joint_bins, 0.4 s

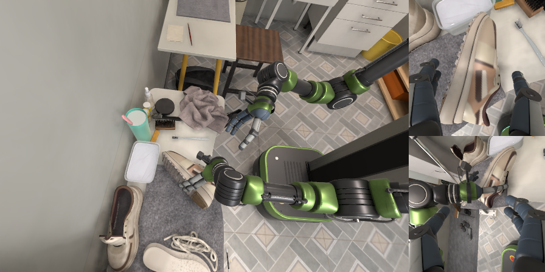R joints -10 9 104 75 -68 91, 599 42 860, 47 62 -63, 13 -76 -64, 100, tips 0 -59 146, 12 58 147, -12 58 147. L joints -1 27 69 40 -88 50, 718 126 704, 54 -12 -84, -46 -87 -17, 126, tips 0 75 145, 12 -74 147, -12 -74 147. Torso joints 478. Camera 753 314 1400, -8 -44 -90, -99 -6 12

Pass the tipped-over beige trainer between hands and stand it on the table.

128 128 128 128 128 128 204 128 128 128 128 128 128 128 128 128 127 143 86 130 149 111 255 128 128 128 128 128 128 128 128 128 128
